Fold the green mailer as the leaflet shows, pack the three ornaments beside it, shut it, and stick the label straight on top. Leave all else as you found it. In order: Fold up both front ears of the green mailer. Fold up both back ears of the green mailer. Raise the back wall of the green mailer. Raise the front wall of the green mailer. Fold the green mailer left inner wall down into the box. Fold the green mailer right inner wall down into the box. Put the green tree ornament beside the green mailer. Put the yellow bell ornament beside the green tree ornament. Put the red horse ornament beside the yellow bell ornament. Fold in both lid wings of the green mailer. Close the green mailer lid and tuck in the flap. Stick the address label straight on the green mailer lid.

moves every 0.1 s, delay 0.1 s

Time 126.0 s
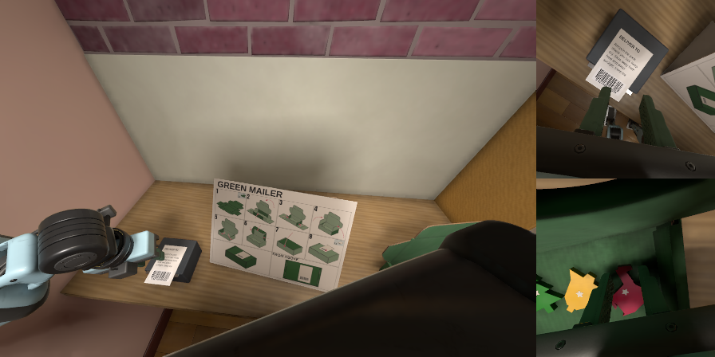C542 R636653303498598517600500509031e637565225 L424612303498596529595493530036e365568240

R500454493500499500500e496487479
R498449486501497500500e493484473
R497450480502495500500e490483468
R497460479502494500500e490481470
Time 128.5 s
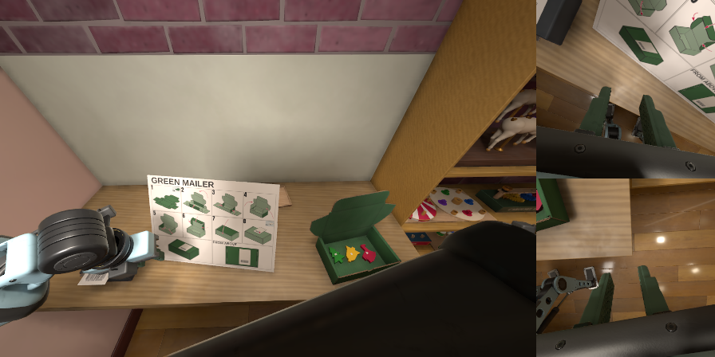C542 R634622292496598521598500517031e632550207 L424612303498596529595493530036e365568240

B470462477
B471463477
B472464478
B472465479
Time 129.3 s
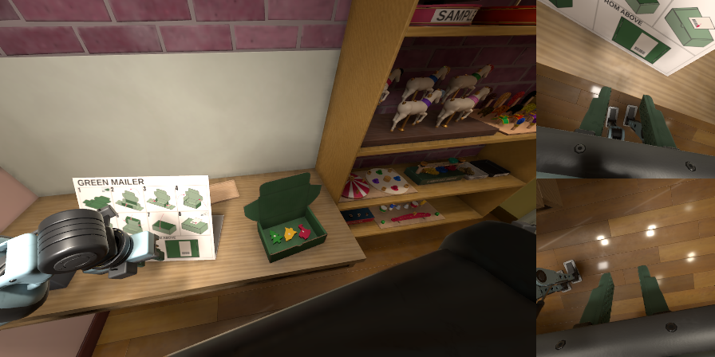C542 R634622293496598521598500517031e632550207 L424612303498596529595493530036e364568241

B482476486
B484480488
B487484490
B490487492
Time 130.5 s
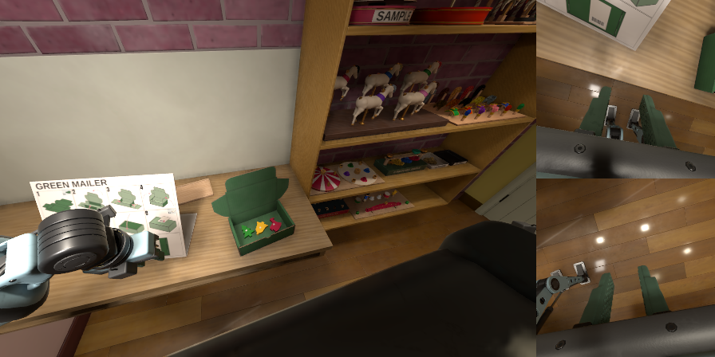C542 R634622292496598521598500517031e632550207 L424612303498596529595493530036e365568240

hold
R485497510500495500500 L504499505499504500496
R469495520499489499500 L509497511499508501500
R455493529499485499500e515501536 L513496518498512501500
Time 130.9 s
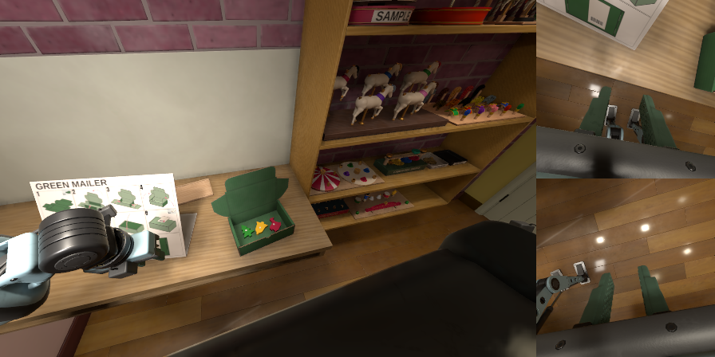C542 R632622294496598521598500520031e633550209 L425612304499596528596493528032e365568242

R447491535499482499500e517503548 L516495522497515501500
R443490537499481499500e517501559 L519494525497517502500
R443491537499481499500e513500567 L521493527497518502500
R444491537499481499500e507499572 L522493528497519502500
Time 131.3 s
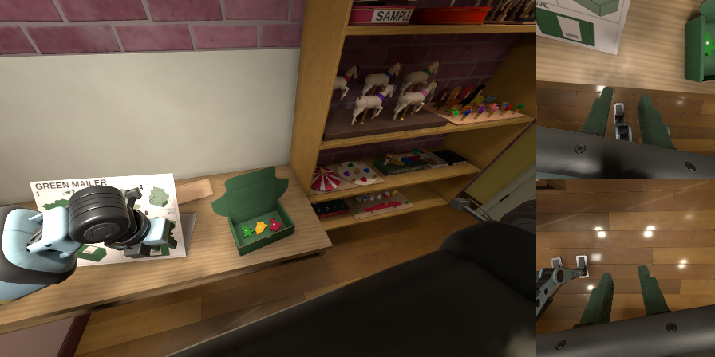C542 R610618309493598517590499544031e640550228 L432610313503597524600496507032e371568252

R443491536498481499500e500498577 L521493527497520502500
R443491536498481499500 L521493527497520502500
R443490537499480499500 L521493527497519502500
R444491537499480499500 L521494527497519502500
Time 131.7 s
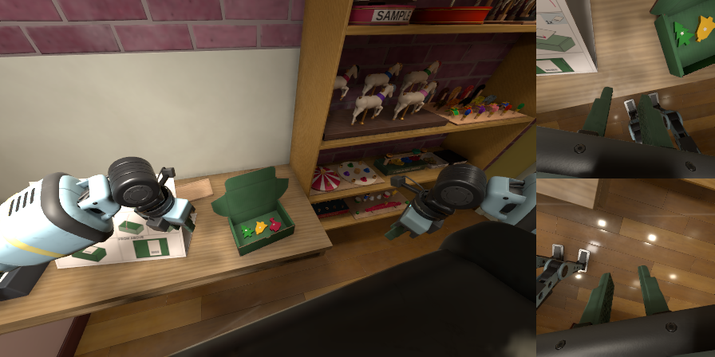C542 R585614325490599512573499568031e641548261 L441607325506598518597498478032e380565265

R444491537499481499500 L521493527497519501500
R443490537499481499500 L520493527497519501500
R443490536499481499500e457489561 L519494527497520502500
R443490537499481499500e453488555 L515497528498523502500
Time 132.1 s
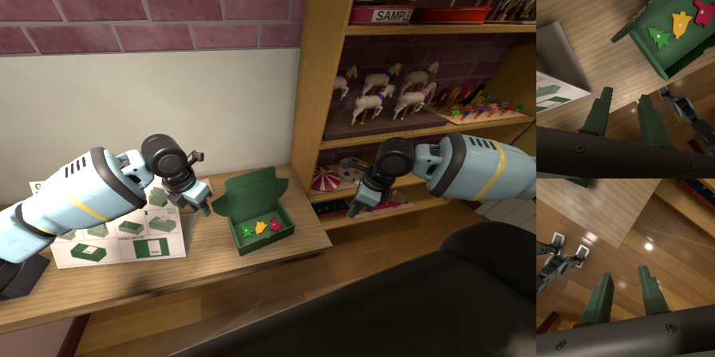C542 R561610341489599507550499587031e628546293 L450604336508599511587498451032e392562276

R444490538499481499500e449491549 L509501528499525501500
R444492536499480499500e445495544 L501507524499526501500
R444491537500479499500e441495538 L496508522500526500500
R446494540500476499500e437498533 L494512518500522500500
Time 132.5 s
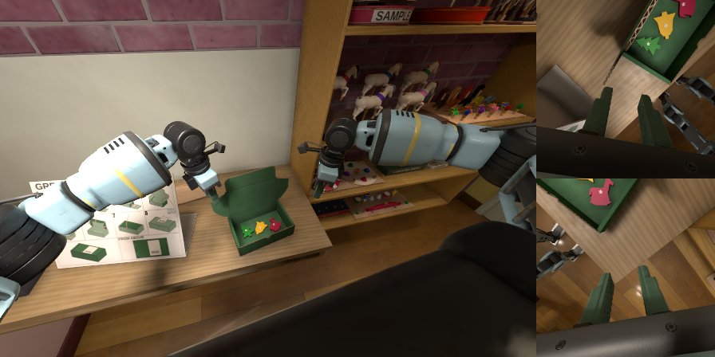C542 R536606358490599501523501597031e605542315 L454604348509599505564498423032e404558284

R451500542499471500500e435503527 L495514515501518500500
R465512539499466500500 L499516509501511500500
R478520535500464500500 L502515504
R491526522501476500500 L504514502
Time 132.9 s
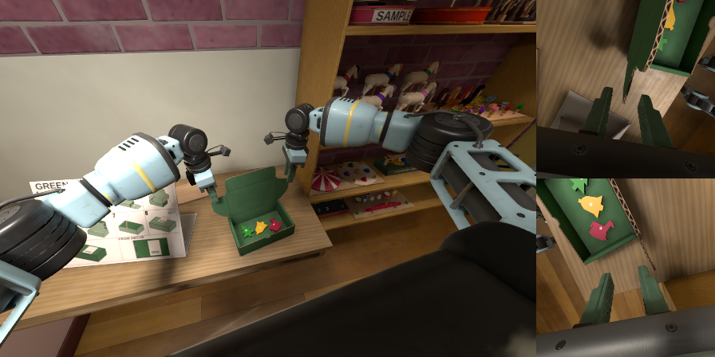C542 R516607375491599495480503598031e579543327 L453610354510599502541498409032e410559286

R499528508501491501500 L504513501
R502519501 L503509500
R502507500501500500500
hold
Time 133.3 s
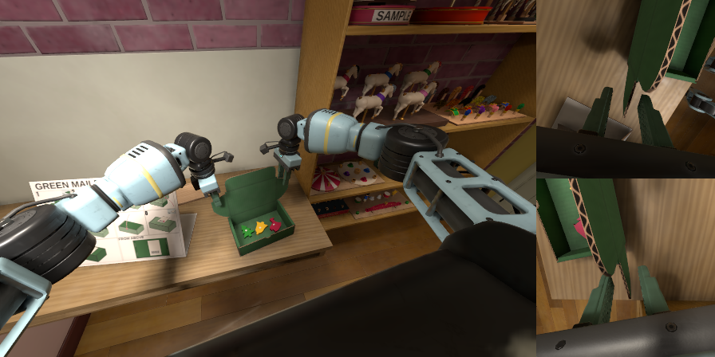C542 R513617381491599493459502591031e570550329 L454616355510599502541498409032e412562286

hold
hold
hold
L500499500
L499499501
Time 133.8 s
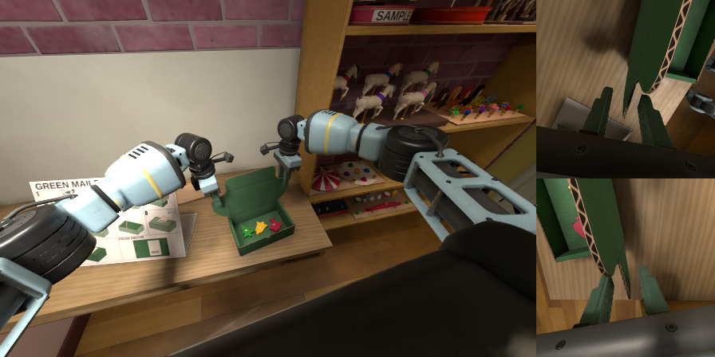C542 R513617381491599494459502591031e570550329 L454616355510599503541498409032e412562286

L499499501
hold
hold
R499500500500500500469 L503500499500500500468
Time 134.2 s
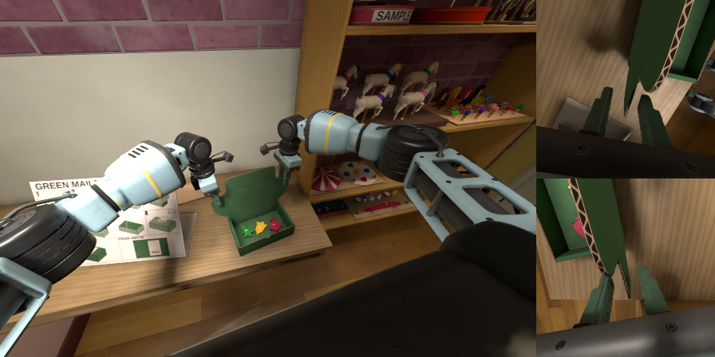C542 R513617381491599494459502591031e570550329 L454615355510599503541498409032e412562286

R498500500 L505500499
hold
hold
R500500499500503500500 L501501499500498500500
